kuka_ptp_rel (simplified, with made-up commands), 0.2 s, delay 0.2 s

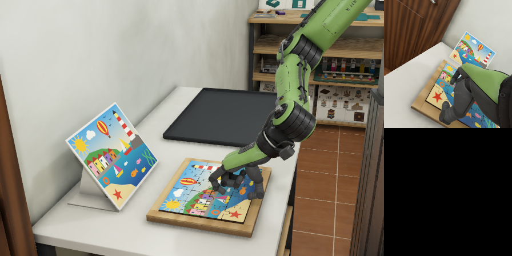R joints -5 40 85 -86 103, 352 -541 60, 3 -6 -100, -20 -98 6, 31, tips 16 15 107, 16 79 108, 7 43 74, -10 40 66. Torso joints 854. Base. Camera 1237 -534 623, -91 -10 -40, -10 99 -3

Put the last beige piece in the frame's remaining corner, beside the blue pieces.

PTP_REL {A1 -0.13, A2 0.06, A3 0.14, A4 -0.02, A5 0.10}
GRIP(31.4)
